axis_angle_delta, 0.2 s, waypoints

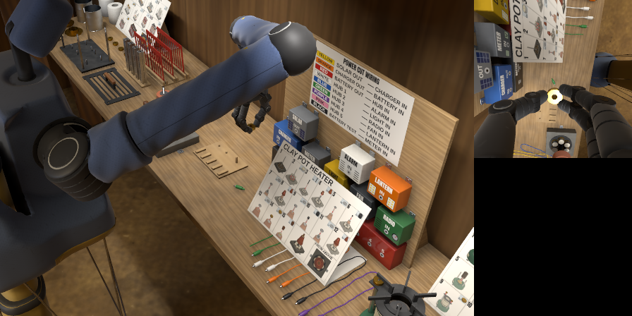R 729 -47 338, 0 0 -100, -100 1 0, 18, tips 0 -21 176, 15 20 177, -15 20 177. Base. Camera -206 -1274 1439, 45 63 -63, 82 -57 1

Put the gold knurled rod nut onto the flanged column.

position: 0.0 0.0 0.0; rotation: 0.25 -0.18 -0.95 0.8; gripper: 0.4; thumb: 0.0 1.7 -0.6; index: 0.0 -1.4 -0.5; middle: 0.0 -1.4 -0.5
base: -1.8 11.1 0.0
